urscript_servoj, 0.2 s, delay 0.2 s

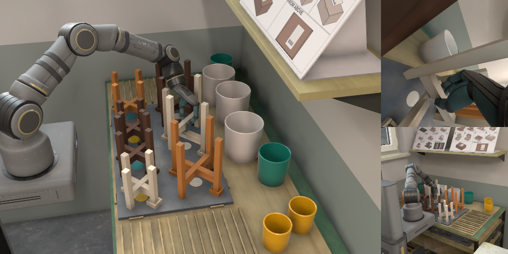R joints -44 54 -21 71 -27 68 81, 531 148 123, -24 -26 -94, 71 -71 2, 12, tips 13 27 104, 20 51 105, 5 51 105. Torso joints 588. Base. Camera 326 -963 929, 16 79 -59, 98 -20 -1
servoj([-0.7673, 0.9450, -0.3624, 1.2358, -0.4728, 1.1789, 1.4194])
rq_move(218)
set_thumb([0.013, 0.027, 0.104])
set_index([0.020, 0.051, 0.105])
set_middle([0.005, 0.051, 0.105])
set_torso([0.588])
set_base([0.000, 0.000, 0.0000])

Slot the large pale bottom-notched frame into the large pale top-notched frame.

servoj([-0.7658, 0.9653, -0.3599, 1.2341, -0.4705, 1.1639, 1.4308])
rq_move(255)
set_thumb([0.015, 0.045, 0.098])
set_index([0.018, 0.043, 0.103])
set_middle([0.004, 0.043, 0.102])
set_base([0.000, 0.000, -0.0001])
